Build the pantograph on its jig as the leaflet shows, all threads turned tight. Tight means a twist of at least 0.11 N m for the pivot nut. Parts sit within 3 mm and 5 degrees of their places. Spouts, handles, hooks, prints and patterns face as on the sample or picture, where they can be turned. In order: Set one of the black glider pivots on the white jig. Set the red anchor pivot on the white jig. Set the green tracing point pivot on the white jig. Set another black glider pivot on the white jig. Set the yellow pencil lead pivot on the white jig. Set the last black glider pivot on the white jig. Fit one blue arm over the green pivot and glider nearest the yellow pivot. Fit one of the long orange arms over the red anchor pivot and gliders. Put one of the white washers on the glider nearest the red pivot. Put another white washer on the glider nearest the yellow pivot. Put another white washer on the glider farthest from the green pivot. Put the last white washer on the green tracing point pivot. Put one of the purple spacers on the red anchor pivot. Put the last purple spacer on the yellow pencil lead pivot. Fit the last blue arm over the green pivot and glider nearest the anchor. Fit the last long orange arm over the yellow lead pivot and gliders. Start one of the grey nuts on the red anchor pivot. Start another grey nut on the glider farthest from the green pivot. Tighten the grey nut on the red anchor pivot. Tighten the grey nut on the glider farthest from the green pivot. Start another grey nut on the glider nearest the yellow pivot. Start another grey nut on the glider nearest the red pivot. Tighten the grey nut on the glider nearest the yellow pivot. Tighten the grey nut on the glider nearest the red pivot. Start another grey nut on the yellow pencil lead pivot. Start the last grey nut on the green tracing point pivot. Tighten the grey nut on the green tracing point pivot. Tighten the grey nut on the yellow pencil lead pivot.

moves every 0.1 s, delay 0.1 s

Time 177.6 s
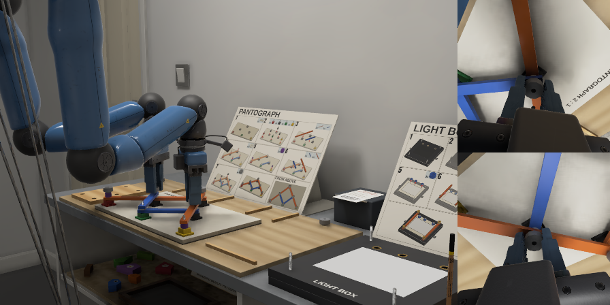C510 R474594594500600500469500595024e426555534 L446595629500600500539500592025e369554616

hold
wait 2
R500500500500523500500 L500499500500523500500
R500500500500547500500 L500499500500547500500
R500500500500555500500 L500499500500555500500
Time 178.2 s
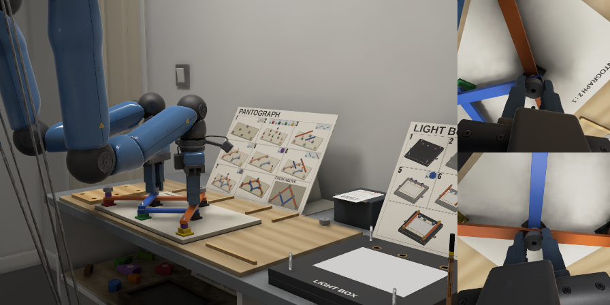C510 R474594595500600500493500600024e426555534 L446595629500600500560500580024e369554616

R500500500500555500500 L500499500501555500500
R500500500499555500500 L500499500501555500500
R500500500499556500500 L500499501500556500500
R500500500500556500500 L500500501500556500500
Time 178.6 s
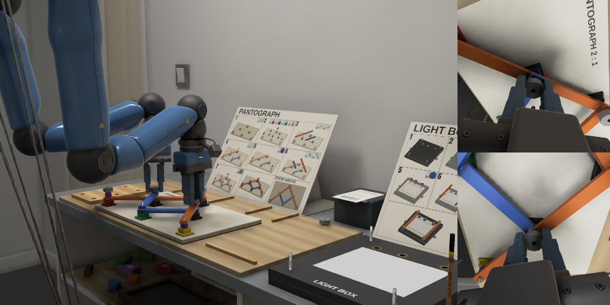C510 R474594595500600500569500572024e426555534 L445595629500600500600500509024e369554616

R500500499500556500500 L500500500500556500500
R500500499500555500500 L501500500500556500500
R500500499500555500500 L501500500500555500500
R500500500500556500500 L500500500500555499500
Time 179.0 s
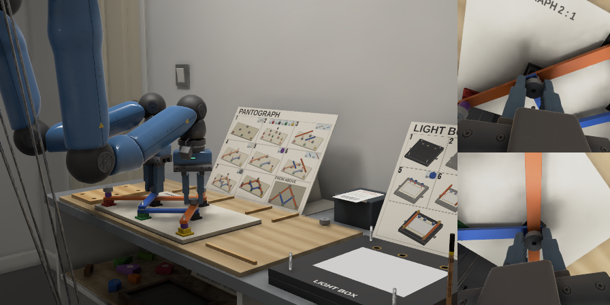C510 R474594595500600500600500497024e426555534 L445595629500600500573500431024e369554616

R500500500499556501500 L500500500500556499500
R500500500500555501500 L500500500500556500500
R499500500500555500500 L500500500500555500500
R499500500500556500500 L500500500500555500500
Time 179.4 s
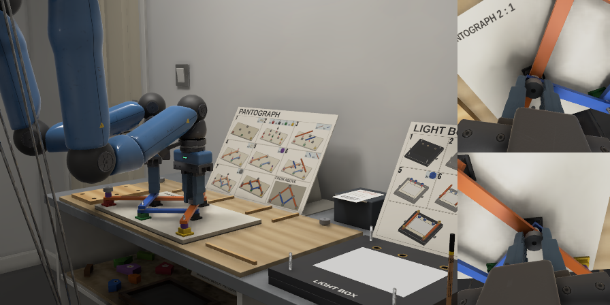C510 R474594595500600500564500423024e426555534 L445595629500600500497500400024e369554616

R499500500500556500500 L500500500500556500500
R500500500500556500500 L500500499500556500500
R500500500500556500500 L500500499500556500500
R500500500501555500500 L500500500500556500500
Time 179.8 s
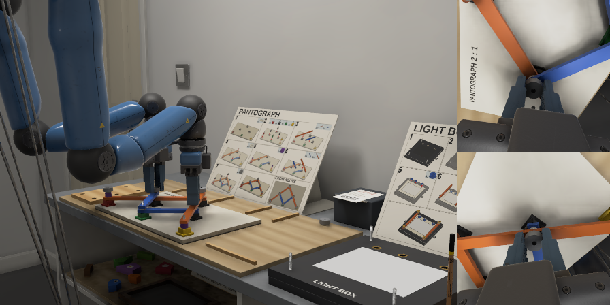C510 R474594595500600499485499401024e426555534 L446595629500600500424500435024e369554616

R500500500501555500500 L500500500499556500500
R500500500501556500500 L500500500499555500500
R500500500500556500500 L500500499500555500500
R500500500500556500500 L500500499500556500500
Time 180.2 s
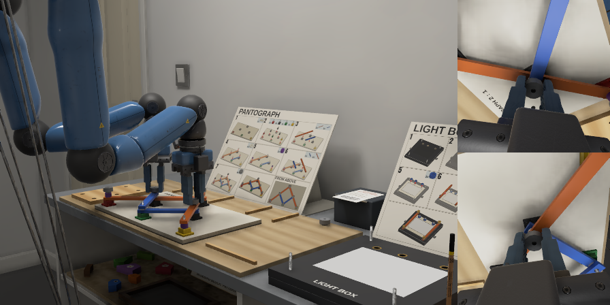C510 R474595595500600500422500437024e426555534 L446595629500600500400500503024e369554616

R500500500500556500500 L500500500500556500500
R500500500500556500500 L499500500499556500500
R500500500500552500511 L499500500500552500511
R500500500500533500500 L500500500500533500500
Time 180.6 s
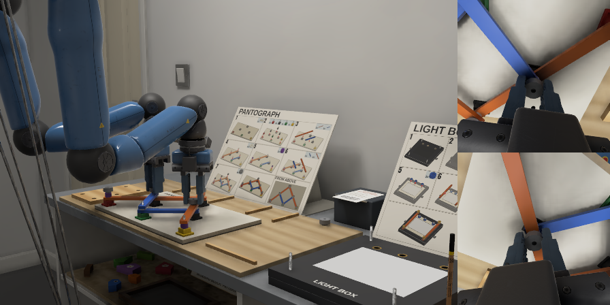C510 R474595595500600500403500526024e426555534 L446595629500600500445500583024e369554616

R500500500500513500500 L500500500500513500500
hold
hold
hold
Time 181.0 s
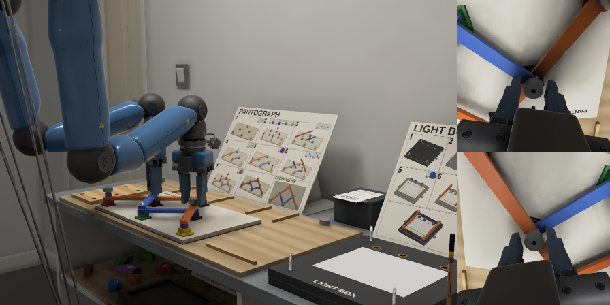C510 R474595595500600500411500545035e426555534 L446595629500600500463500593035e369554616

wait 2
R499500500500476500500 L500499500500476500500
R499500500500452500500 L500499500500452500500
R500500500500443500500 L500500500500443500500
R500500500500443500500 L500500500500443500500
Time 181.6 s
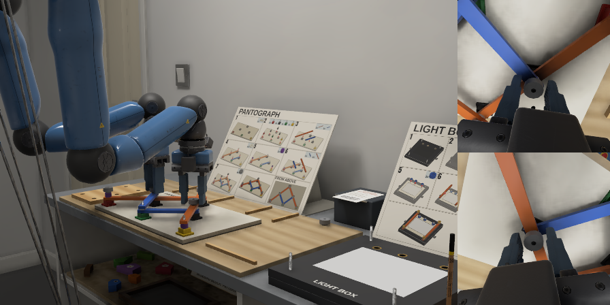C510 R474595595500600500401500511035e426555534 L446595629500600500433500574035e369554616

R500499500500443500500 L500500500500443500500
R500499500500442500500 L500499500500443500500
R500500500500442500500 L500499500500443500500
R500500500500443500500 L500500500500442500500
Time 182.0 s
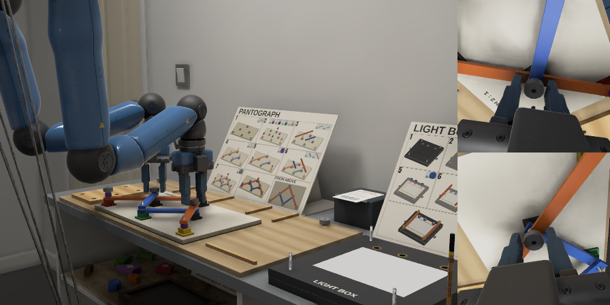C510 R474595595500600500427500431035e426555534 L446595629500600500400500497035e369554616

R500500499500443500500 L500500500500442500500
R500499499500443500500 L499500499500443500500
R500499500500443500500 L499499499500443500500
R500500500500442500500 L500500500500442500500
